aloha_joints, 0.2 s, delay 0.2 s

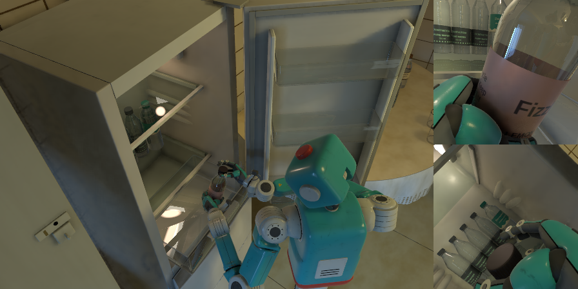R joints 70 -15 -93 81 -38 -44 -156, 292 273 1268, -3 96 27, 100 4 -4, 45, tips 9 4 82, 16 58 82, 4 58 82, -7 26 44, -14 25 39. L joints -29 19 36 128 44 -29 52, 293 301 1136, 81 -41 -42, -54 -80 -25, 46, tips 8 -3 82, 13 -61 84, 2 -57 84, -9 -60 81, -19 -61 72. Torso joints 554. Camera -506 291 2143, 73 -1 -69, -8 -99 -7
[-0.514, 0.334, 0.626, 2.235, 0.771, -0.498, 0.916, 0.73, 0.008, -0.003, 0.082, 0.013, -0.061, 0.084, 0.002, -0.057, 0.084, -0.009, -0.060, 0.081, -0.019, -0.061, 0.072, 1.213, -0.269, -1.618, 1.413, -0.664, -0.771, -2.728, 0.70, 0.009, 0.004, 0.082, 0.016, 0.058, 0.082, 0.004, 0.058, 0.082, -0.007, 0.026, 0.044, -0.014, 0.025, 0.039, 0.554]

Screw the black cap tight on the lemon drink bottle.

[-0.792, 0.815, 0.655, 2.066, 1.598, -0.327, 0.479, 0.49, 0.012, -0.049, 0.066, 0.013, -0.046, 0.084, 0.003, -0.040, 0.079, -0.008, -0.051, 0.080, -0.017, -0.056, 0.073, 1.215, -0.232, -1.612, 1.404, -0.750, -0.665, -2.645, 0.71, 0.009, 0.004, 0.082, 0.016, 0.059, 0.082, 0.004, 0.059, 0.082, -0.007, 0.027, 0.044, -0.014, 0.026, 0.039, 0.554]
